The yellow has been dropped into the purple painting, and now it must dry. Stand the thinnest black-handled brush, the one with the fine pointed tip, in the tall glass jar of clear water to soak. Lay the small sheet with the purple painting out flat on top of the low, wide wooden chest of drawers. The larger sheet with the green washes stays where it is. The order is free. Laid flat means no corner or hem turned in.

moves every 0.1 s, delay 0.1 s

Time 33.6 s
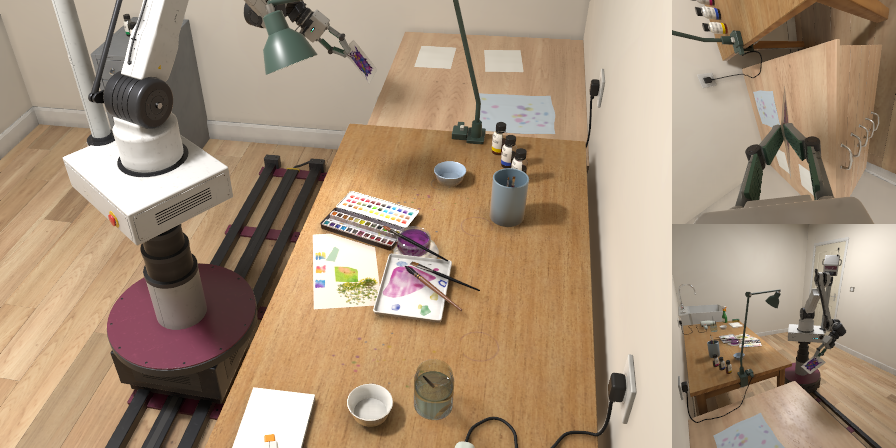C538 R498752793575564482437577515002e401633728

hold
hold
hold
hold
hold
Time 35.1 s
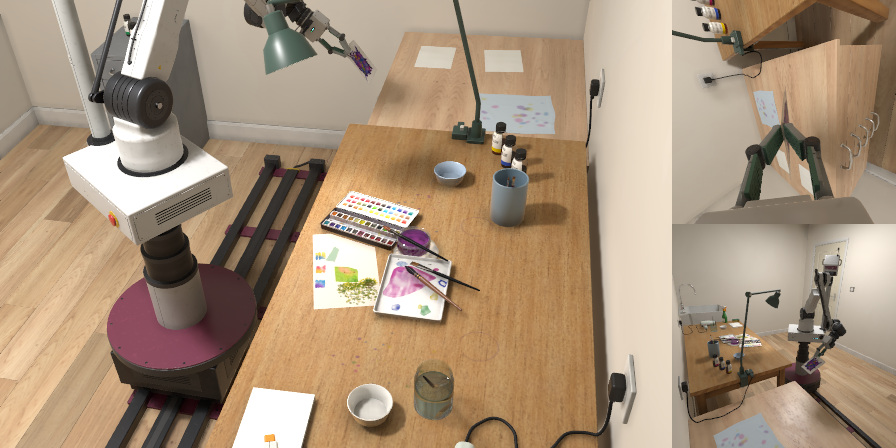C538 R498752793574564482437577515002e401633728

R505503501500499500500
R511508502500498500500
R523516504500496499500
R535524506500494499500
R546532509500492498500
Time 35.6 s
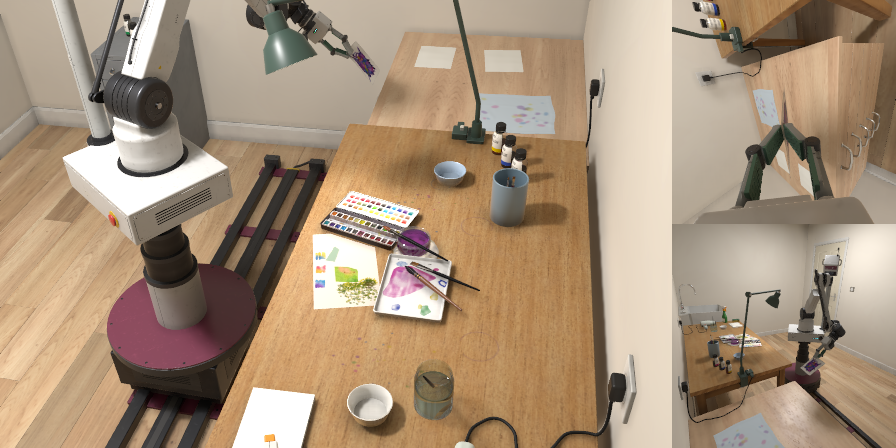C538 R501754793575564484437577514002e403634729

R554537510500491498500
R558540511500490498500
R560542511500489498500
R560542511500489498500
R560542511500489498500
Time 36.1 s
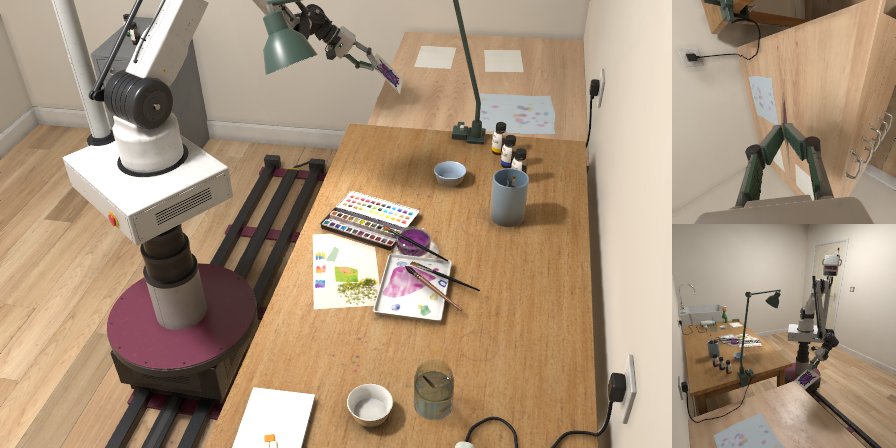C538 R521768797578562492438578506002e417647735

R560542511500489498500
R559542512501489498500
R553542510501490498500
R544541509501491498500
R529541506
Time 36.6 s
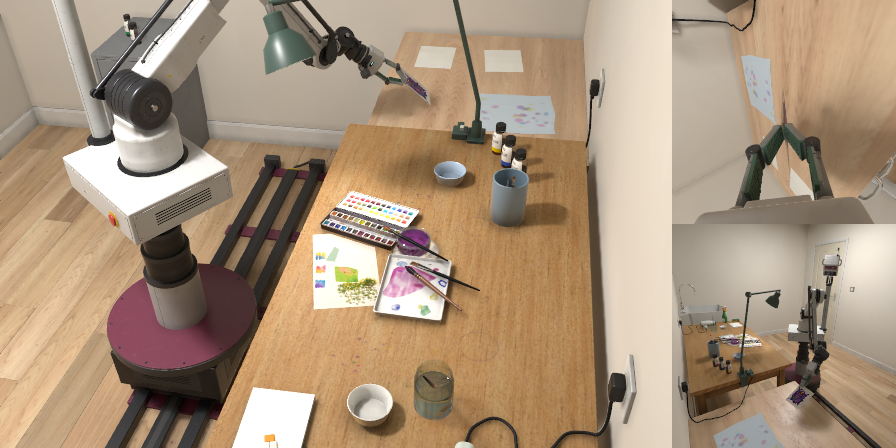C538 R545785802580560504440580497002e433666738

R516540503500496499500
R504540501
R496539500
R493536500
R492532500
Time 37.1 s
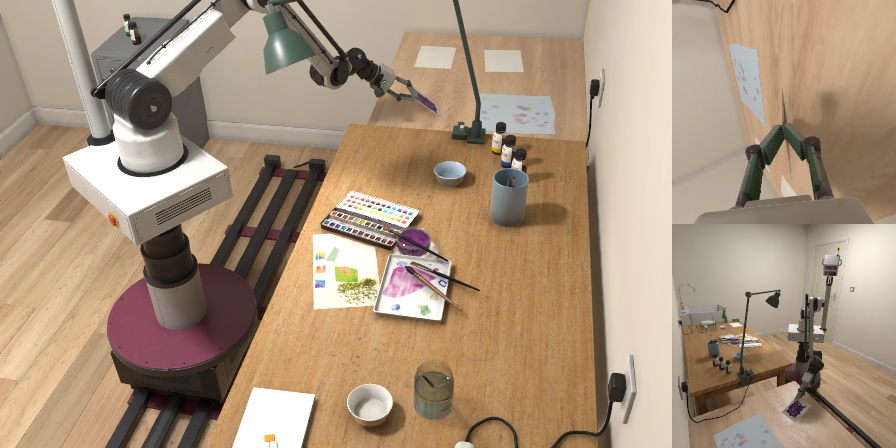C538 R552801803581559509442581494002e440680741

R494525500
R495518500
hold
hold
R499502499
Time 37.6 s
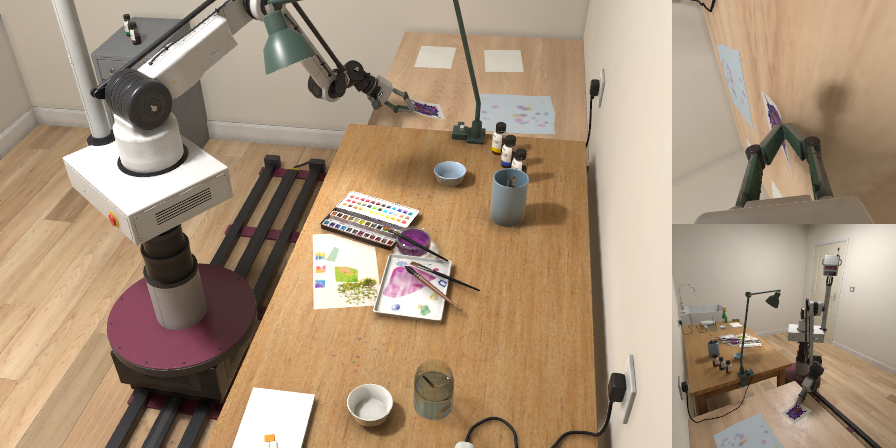C538 R550811803581559509442581494002e441687743

R500501499
hold
hold
hold
hold
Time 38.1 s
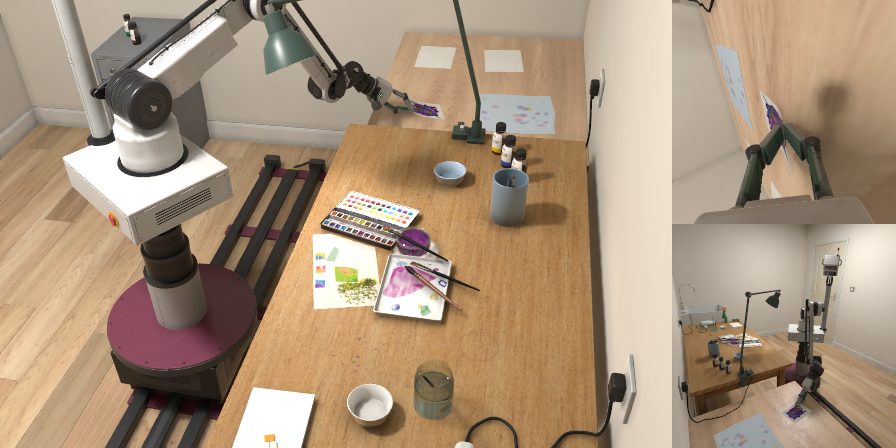C538 R549811803580559509442581494002e441687743

hold
hold
hold
hold
hold
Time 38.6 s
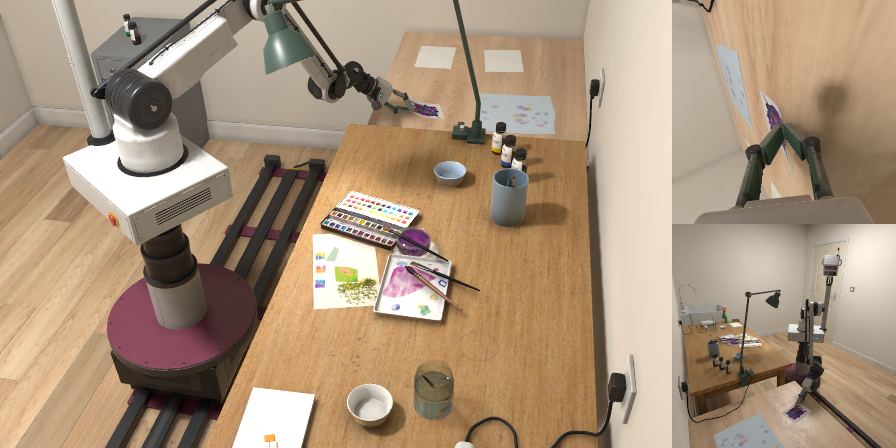C538 R549811803580559509442581494002e441687743

hold
hold
hold
hold
hold
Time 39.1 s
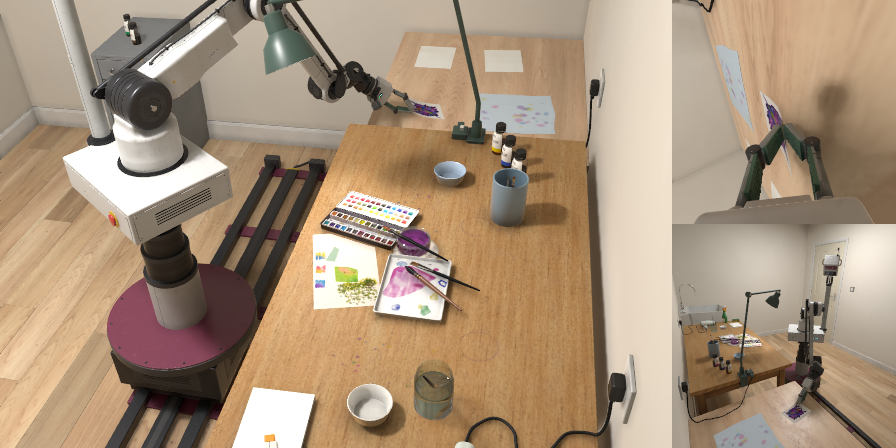C538 R549811803580559509442581494002e441687743

R500502500
R500505500
R500507500
R500508500
R500508500
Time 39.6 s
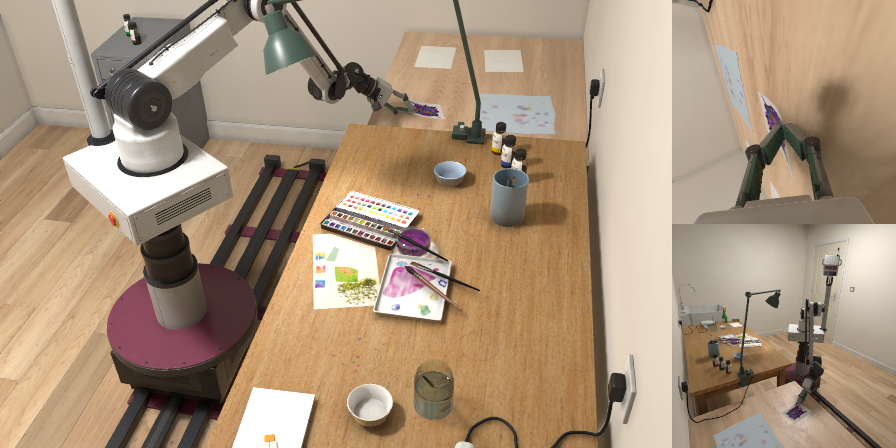C538 R549813803580559509442581494002e441688743

R500508500
R500507500
R500500500
hold
hold
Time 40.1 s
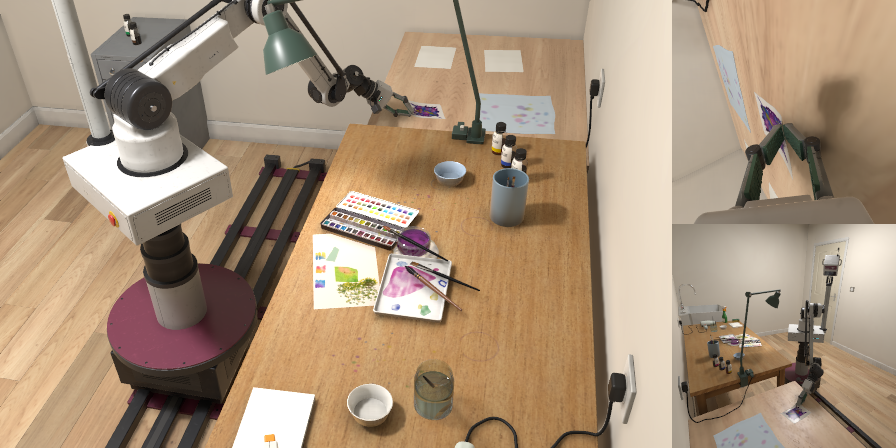C538 R549814803581558509442581494002e442690744

hold
hold
hold
R503495500500500500518
R505491501500500501537
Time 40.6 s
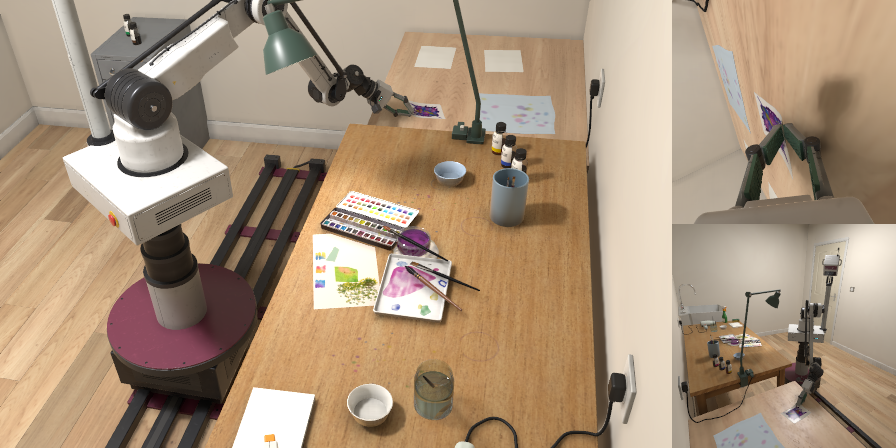C538 R549814803581559509442581494002e442690744

R509488501499500504500
R510489501499500508500
R508493501499500512500
R503497500499500515500
R496500499498500516500
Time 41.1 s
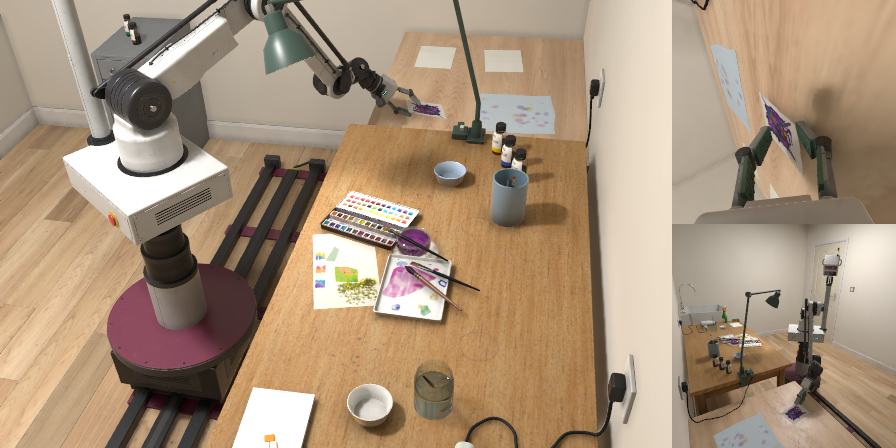C538 R552811803576564508436577493039e442686742

R490500499498499514500
R482499498499499510500
R475496498
R470486497500500501500
R469475497500500497500
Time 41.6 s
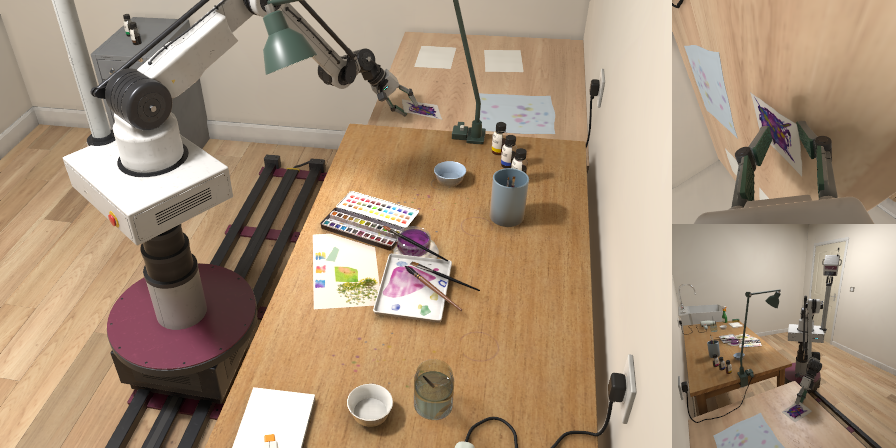C538 R548810803564576507424565492039e442681740

R472460496501500495500
R476450497501500494500
R482451498501500495500
R488459499500500496500
R493474499
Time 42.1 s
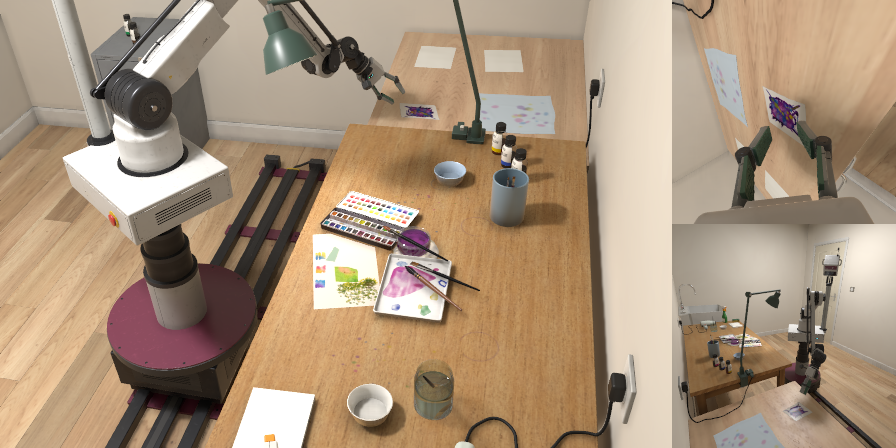C538 R537795802568572508428569492039e434666738

hold
hold
hold
hold
hold
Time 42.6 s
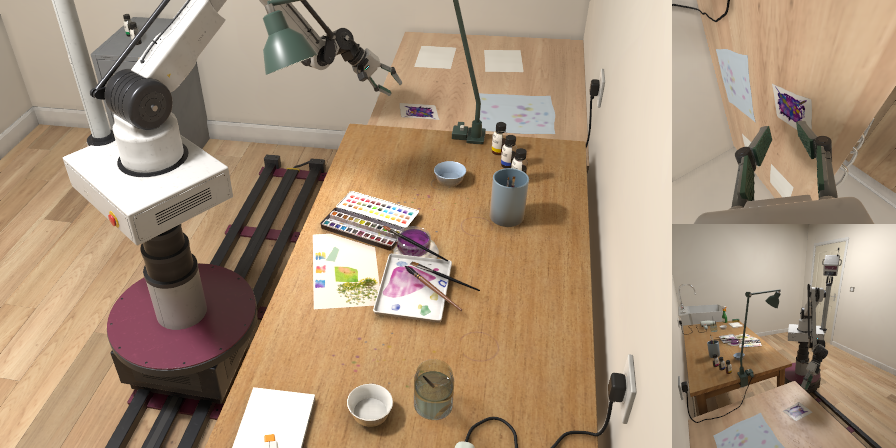C538 R535789801570571508429570492039e431661737

hold
hold
hold
hold
hold
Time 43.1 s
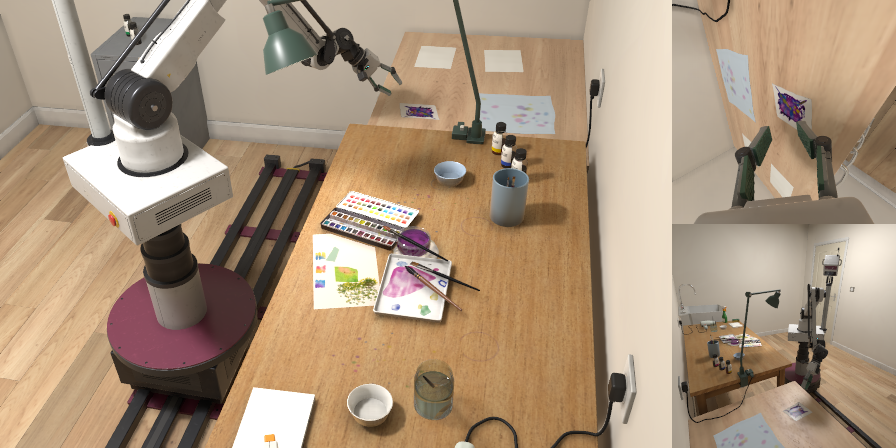C538 R535789801570571508429570492039e431661737

hold
hold
hold
hold
hold
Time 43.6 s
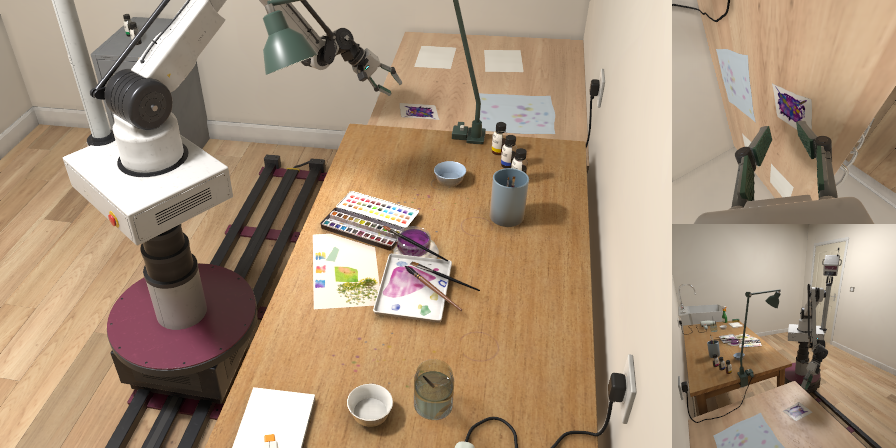C538 R535789801570571508429570492039e431661737

hold
hold
hold
hold
hold
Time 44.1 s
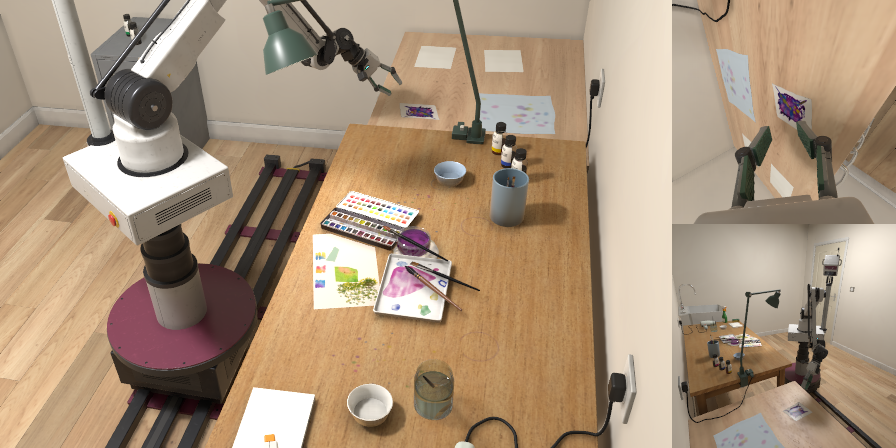C538 R535789801570571508429570492039e431661737

done
